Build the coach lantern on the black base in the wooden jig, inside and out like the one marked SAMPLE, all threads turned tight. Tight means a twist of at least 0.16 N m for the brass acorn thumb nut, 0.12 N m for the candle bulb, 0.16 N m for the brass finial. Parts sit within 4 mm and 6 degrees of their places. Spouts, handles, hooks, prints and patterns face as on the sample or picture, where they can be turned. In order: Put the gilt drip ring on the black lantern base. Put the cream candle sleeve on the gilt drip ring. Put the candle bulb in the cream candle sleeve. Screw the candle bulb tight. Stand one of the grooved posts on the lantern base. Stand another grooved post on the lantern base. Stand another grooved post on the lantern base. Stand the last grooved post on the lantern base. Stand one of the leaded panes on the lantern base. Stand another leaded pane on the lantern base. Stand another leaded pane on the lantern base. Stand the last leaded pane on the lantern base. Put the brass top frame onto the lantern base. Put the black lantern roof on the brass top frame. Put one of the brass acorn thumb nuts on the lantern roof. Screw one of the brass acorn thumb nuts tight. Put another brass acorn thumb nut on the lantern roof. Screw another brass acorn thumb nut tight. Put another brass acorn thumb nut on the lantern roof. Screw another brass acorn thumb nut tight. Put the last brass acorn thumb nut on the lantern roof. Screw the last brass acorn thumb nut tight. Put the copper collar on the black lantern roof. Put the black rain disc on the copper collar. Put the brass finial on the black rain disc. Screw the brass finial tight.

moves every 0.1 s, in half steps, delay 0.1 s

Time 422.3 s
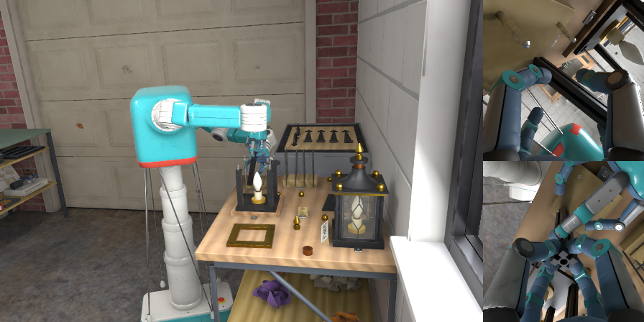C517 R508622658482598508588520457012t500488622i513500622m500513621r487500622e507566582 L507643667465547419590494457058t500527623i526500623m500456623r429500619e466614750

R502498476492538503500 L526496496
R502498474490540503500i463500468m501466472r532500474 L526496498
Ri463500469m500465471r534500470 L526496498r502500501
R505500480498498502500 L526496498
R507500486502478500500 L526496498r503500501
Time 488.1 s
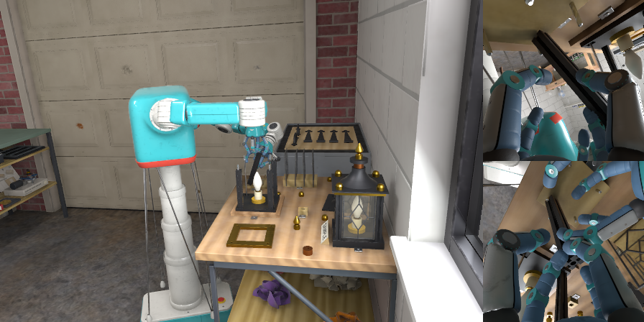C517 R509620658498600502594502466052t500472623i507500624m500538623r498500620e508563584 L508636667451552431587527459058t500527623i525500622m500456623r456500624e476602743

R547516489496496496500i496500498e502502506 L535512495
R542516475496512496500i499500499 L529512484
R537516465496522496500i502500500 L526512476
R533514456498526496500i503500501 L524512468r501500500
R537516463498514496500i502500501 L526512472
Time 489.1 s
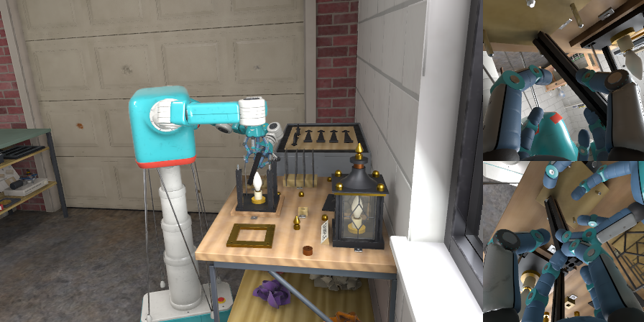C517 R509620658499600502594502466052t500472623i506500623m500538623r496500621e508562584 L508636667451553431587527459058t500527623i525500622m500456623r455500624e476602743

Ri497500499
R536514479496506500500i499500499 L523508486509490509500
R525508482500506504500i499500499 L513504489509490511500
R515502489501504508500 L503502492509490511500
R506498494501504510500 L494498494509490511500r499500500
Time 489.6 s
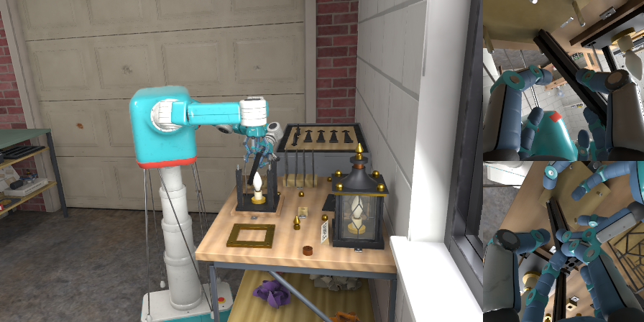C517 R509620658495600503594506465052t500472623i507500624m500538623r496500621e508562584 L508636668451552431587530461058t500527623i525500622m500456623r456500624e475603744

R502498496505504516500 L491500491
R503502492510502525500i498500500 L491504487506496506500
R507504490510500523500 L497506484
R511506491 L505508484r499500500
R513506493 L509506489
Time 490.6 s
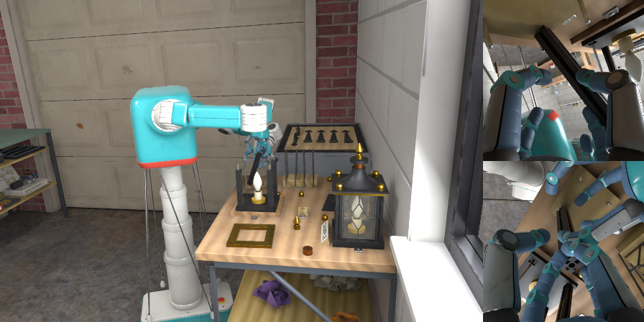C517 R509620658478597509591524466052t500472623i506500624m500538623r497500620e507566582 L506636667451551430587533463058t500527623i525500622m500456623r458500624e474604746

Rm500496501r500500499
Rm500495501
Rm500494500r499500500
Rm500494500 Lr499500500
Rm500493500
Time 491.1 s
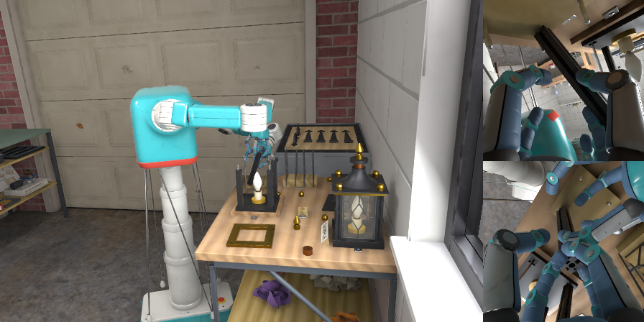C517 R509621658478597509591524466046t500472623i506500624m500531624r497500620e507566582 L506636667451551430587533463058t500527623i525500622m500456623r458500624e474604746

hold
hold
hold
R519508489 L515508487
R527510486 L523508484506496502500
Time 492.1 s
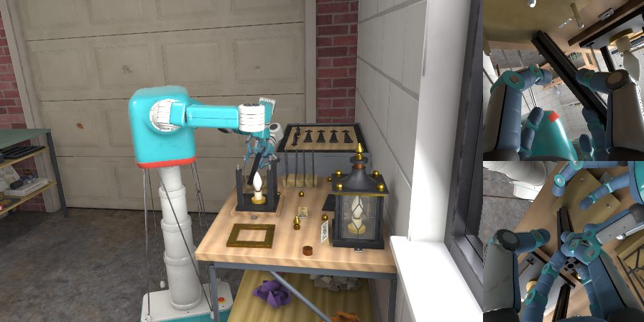C517 R510620658476597509592526470044t500472623i506500623m500530625r495500621e507567583 L508636667450551430587530461058t500527623i525500622m500456623r458500624e476602742

R540518475496514496500 L524508480
R535518462496520498500r502500499 L520510471
R533518458496520498500 L518510467
R536516469496506496500r499500501 L522510474
R541516483498492496500 L525512482r498500500
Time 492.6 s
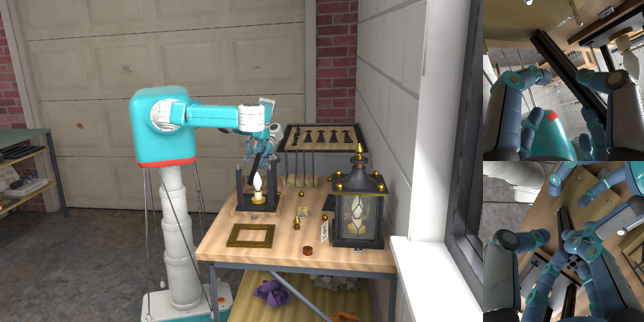C517 R510621657477597511589526461043t500472623i511500625m500529625r498500619e506567580 L508636666450550429587531460058t500527623i525500622m500456623r460500624e476602742

R547516493500484494500 L529512490
R548518500500484494500r499500501 L532510496
R545518489498498496500 L529510488
R540518475496514498500 L526510480
R535518464494522498500 L522510472
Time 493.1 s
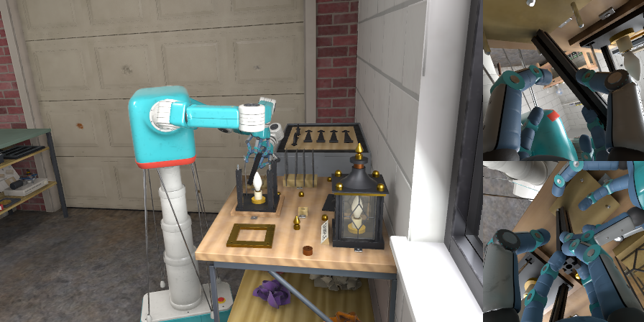C517 R510620658476597509592525469044t500472623i507500624m500530625r495500621e507567583 L508636667450551430586531460058t500527623i525500622m500456623r459500624e476601742

R533518458494520496500i499500500 L520512467
R536516469496506496500i499500499 L522512474
R541518483500492496500 L525512482r498500500
R547518493500484496500 L529512490
R548518500500484494500 L530512496r499500500
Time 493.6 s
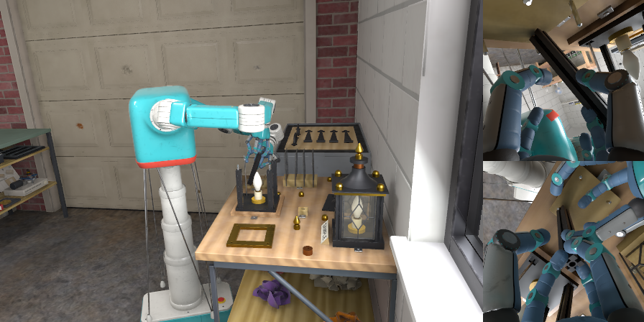C517 R510621657477597510591525467044t500472623i510500624m500529625r497500620e507567581 L508636667450550429586531460058t500527623i525500622m500456623r460500624e476602742

R545518489498498496500 L529512490
R540518475496514496500 L526510480
R535518464494522498500 L522510472
R533518458494520498500i499500500 L518512467
R536516469498506496500 L522512474
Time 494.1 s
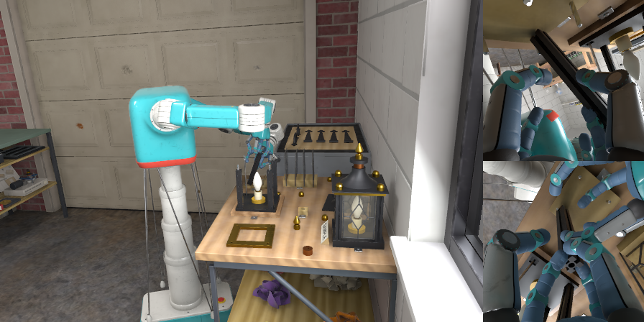C517 R510621657477597510589525462044t500472623i510500624m500529625r498500620e507567581 L508636667450550430586531460058t500527623i525500622m500456623r460500624e476601741

R541516483500492496500i497500499 L525512482
R547518493500484496500r499500501 L529512490
R548518500500484494500 L530512496
R545518489498498494500 L529512490
R540518475496514496500 L526510480
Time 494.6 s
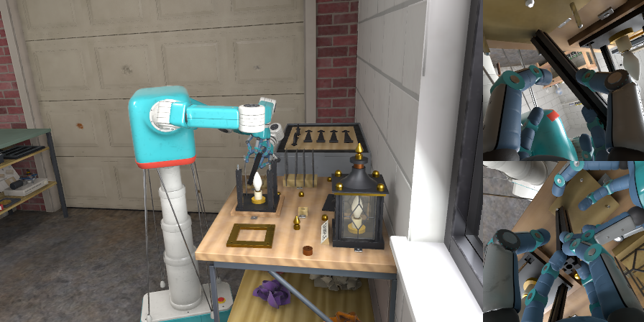C517 R510620658476597509593525472044t500472623i507500624m500530625r495500621e507567583 L508636667450551430586531460058t500527623i525500622m500456623r459500625e476601742

R535518464494522498500 L522512472
R533518460494520498500 L518512467
R536516471496506498500 L522512474
R541516483498492496500 L525512482
R547516493500484496500 L529512490r499500500
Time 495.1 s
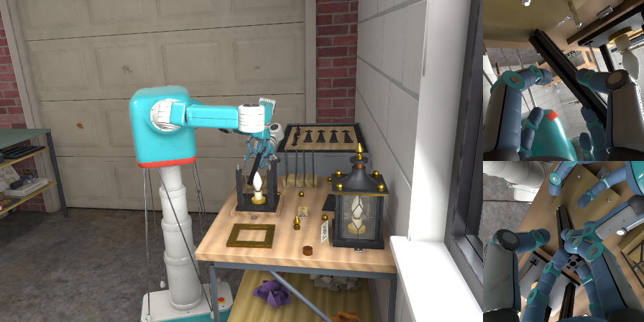C517 R510621657477597510590525463043t500472623i511500625m500529625r499500619e506567580 L508636666450550429587531460058t500527623i525500622m500456623r461500624e476602741

R548518500502484494500i498500499 L530512496
R545518489500498496500 L529512490
R540518475496514496500 L526512480
R535518464494522498500e492494473 L522512472
R533518460494520498500e492492475 L518512467e498498476
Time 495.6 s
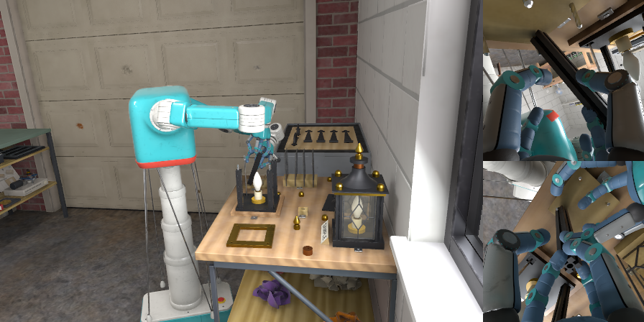C517 R510621657477597510591525466044t500472623i509500624m500529625r498500620e507567582 L509636667450551430586531460058t500527623i525500622m500456623r459500624e476601741

R536516471496506498500 L522512474e499498480
R541518483498492496500 L525512482
hold
R541518483r499500500 L525512482
hold
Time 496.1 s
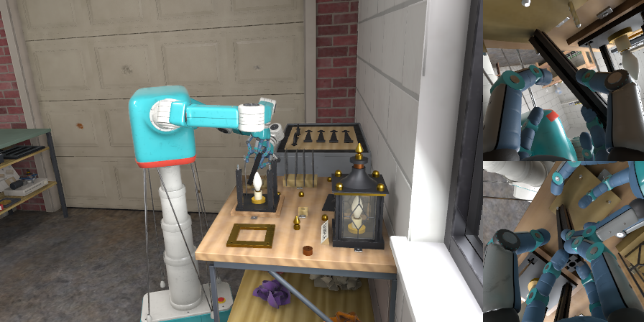C517 R510621657477597510591525466043t500472623i510500624m500529625r499500619e507567581 L509636666450550429587531460058t500527623i525500622m500456623r460500624e476602741

R541518483498502496500
hold
R541516483498500496500 L525512482
R547518491500494496500 L529514488511492509500
R550518498500490494500 L531514490513492511500
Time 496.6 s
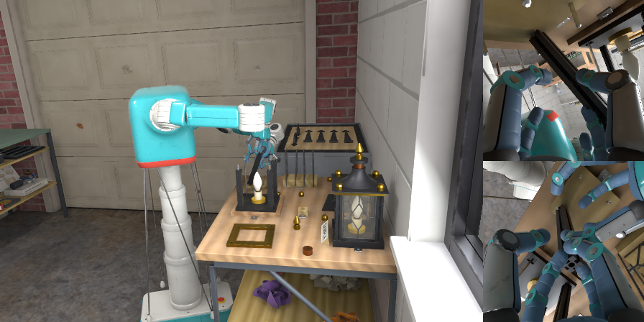C517 R511621657476597509591525468044t500472623i509500624m500529625r497500619e507567582 L509636667450550430586531460058t500527623i525500622m500456623r460500625e476602740

R545518489500500494500 L529514484
R540518475496512496500 L526514476
R537520463494520498500i499500500r502500500 L522514468
R535518459494520498500i499500500 L521514463
R538518469498506498500r499500501 L524514470
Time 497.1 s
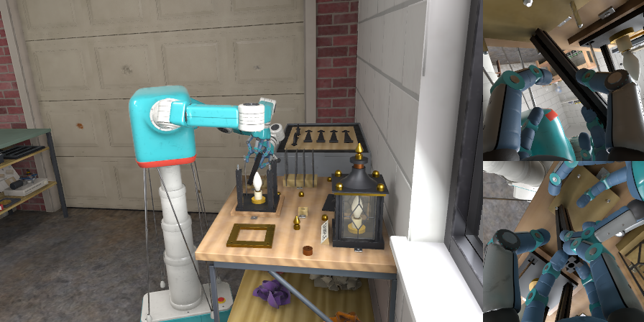C517 R511621657477597509589525463044t500472623i509500624m500529625r499500619e507567581 L509636666449549430586533460058t500527623i525500622m500456623r460500624e476601739

R543518483500492496500i498500499 L528516478
R549518494500484496500 L531516488
R550518500500484496500 L533516492
R545520489500498496500r501500500 L529514486514492507500
R540520475496514496500 L526514476
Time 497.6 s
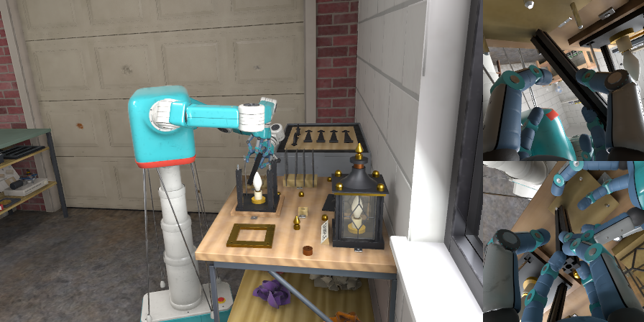C517 R511620658476597509592525472044t500472623i508500623m500530625r494500621e507567584 L509636667448550430586533460058t500527623i525500622m500456623r459500625e476601739

R535520462494522498500 L522514468
R533520458494520498500 L521514463
R538518471498506496500i498500499 L524514470
R543518483500490496500 L528516478
R548518496500484496500 L531516488
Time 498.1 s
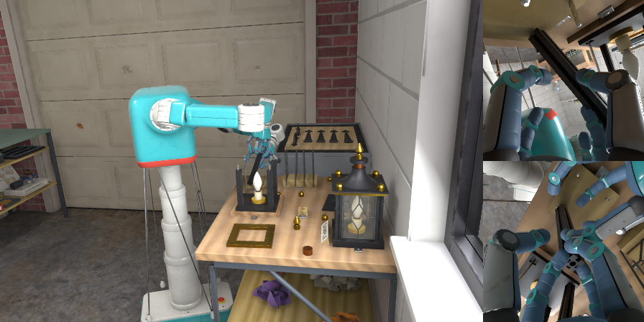C517 R511621657477597510590525463043t500472623i511500624m500529625r499500619e506567580 L509636666448549430586533460058t500527623i525500622m500456623r461500624e476601738

R550518500500486494500 L533516492r499500500
R545520489498498496500 L529514486
R540520473496512496500r502500500 L526514476
R535520462496520498500 L522514468
R533518458496520498500 L521514463
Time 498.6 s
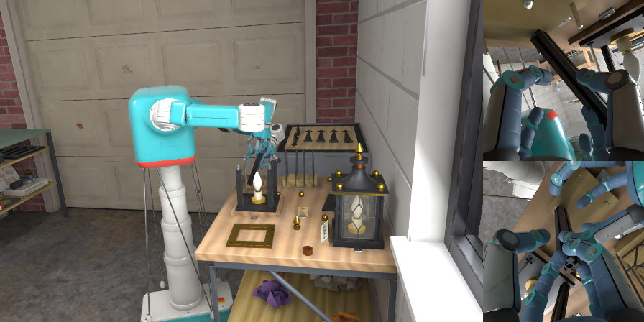C517 R511621657477597509591525466044t500472623i508500623m500529625r497500620e507567582 L509636666448549430585533460058t500527623i525500622m500456623r460500625e476600738

R538518471496506498500 L522516470
R543518485498492496500i497500499 L526516480
R515506487502502502500 L513504489502500502500
hold
hold
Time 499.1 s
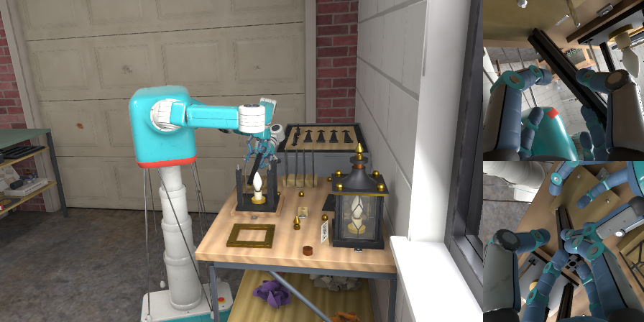C517 R511621656476596512589527463043t500472623i511500625m500529625r499500619e507567581 L509636666447547429585531457058t500527623i525500622m500456623r461500625e476601739

Lr499500500
Ri498500499
R511504489498500498500i499500500m500498500r499500501 L511502491510494503500
R503502492496496494500i500500501m500500501r499500500 L506500494514494503500
R498500494496494494500t500498500i502500500m500502500r498500500 L500496498518492503500
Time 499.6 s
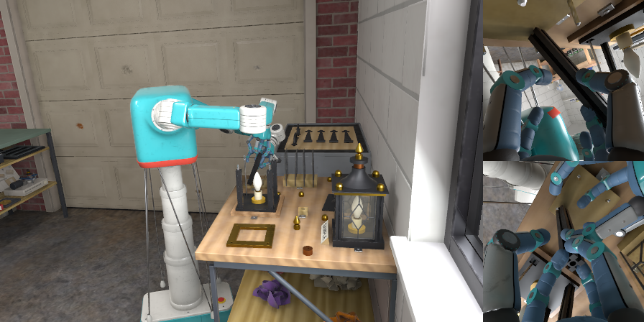C517 R511621657476597511589526463044t500472623i511500625m500529625r499500619e506567580 L509636666448549430585532459058t500527623i525500622m500456623r461500625e476601740

R498500494t500497500i503500499m500503499r496500500 L494494502520492503500
Rt500495500i505500499m500504499r495500501 L494494504516494503500
Rt500494500i511500499m500504499r485500503 L498496504510498501500
Rt500497500i520500499m500500499r472500504 L500496504
Rt500501500i522500499m500497499r467500503 L502498506504502498500
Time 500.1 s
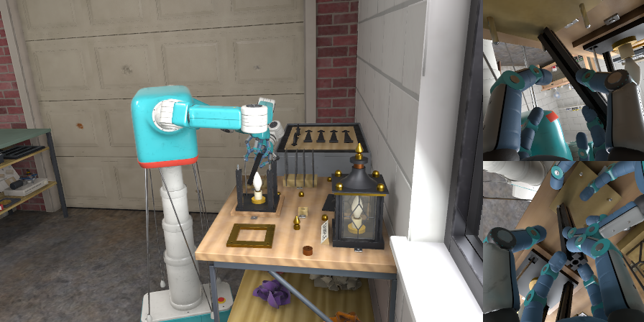C517 R510621656478597509591524465054t500466623i515500623m500534625r493500619e507566581 L508635668450555434586537465058t500527623i525500622m500456623r458500626e476602745

R506502500500500502500t500505500i522500499m500496499r477500502 L503498508504502498500
R510506501504502506500t500505500i522500500r493500501 L505496510
R512510499503504510500i520500501m500498499r502500501 L505498508504500498500
R510512497503504512500i516500502 L504496504504502498500
R506512496503504512500 L500494506504502498500
